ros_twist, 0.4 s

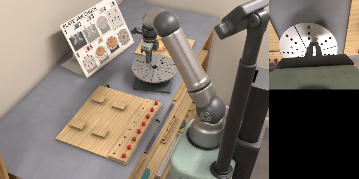R 442 -321 99, 0 0 -100, 0 -100 0, 8. Base. Camera -130 1112 1205, 32 -70 -65, -91 -42 0

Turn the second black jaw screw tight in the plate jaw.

twist: {linear: {x: 0.000, y: 0.000, z: -0.001}, angular: {x: -0.01, y: 0.02, z: -0.77}}
gripper: {position: 0.000}
cmd_vel: {linear: {x: 0.000, y: 0.000}, angular: {z: 0.000}}
